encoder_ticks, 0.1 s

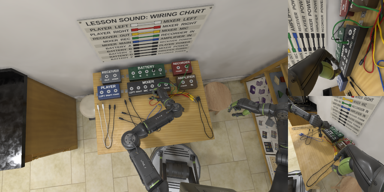R joints 61 35 -37 90 90 -87 2, 497 -116 1077, -32 28 -90, 65 76 1, 6, tips 15 32 124, 15 62 126, 6 43 74, -10 40 66, -22 39 60. L joints 69 43 -83 95 18 -93 41, 570 330 948, -1 71 -71, -100 -4 -2, 5, tips 15 -32 124, 16 -61 126, 6 -44 75, -10 -40 66, -21 -39 59. Torso joints 460. Base. Camera 337 359 1965, 21 3 -98, 13 -99 0
2737,2444,1632,3069,3076,1054,2068,6,15,32,124,15,62,126,6,43,74,-10,40,66,-22,39,60,2830,2532,1108,3133,2249,991,2513,5,15,-32,124,16,-61,126,6,-44,75,-10,-40,66,-21,-39,59,460,0,0,2048

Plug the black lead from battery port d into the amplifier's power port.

2736,2445,1633,3071,3077,1054,2070,6,15,32,124,16,61,125,6,43,74,-10,40,66,-21,39,60,2809,2437,1079,3035,2197,925,2549,5,15,-32,124,15,-62,126,6,-43,75,-10,-40,66,-21,-39,60,460,0,0,2048
